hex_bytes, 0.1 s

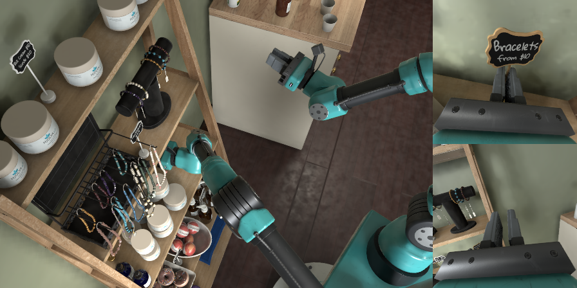R 152 842 752, -81 -19 55, 55 5 83, 13. L -267 1242 665, -95 12 28, 28 0 96, 5. Camera 1314, -1 87 49, 100 1 0

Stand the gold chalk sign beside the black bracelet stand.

800800800800800800DC4800800800800800800FFF
